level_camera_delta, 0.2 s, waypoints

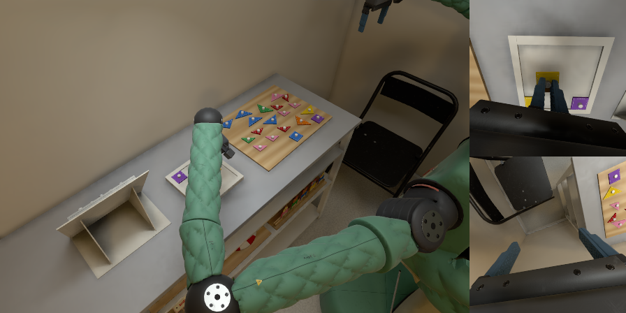R 549 606 1244, 0 100 0, -81 0 -58, 110. L -80 839 693, 0 100 1, -83 1 -55, 11. Camera 912, 0 75 66, 100 1 0

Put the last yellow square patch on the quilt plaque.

R500500500 L476504427499495501498
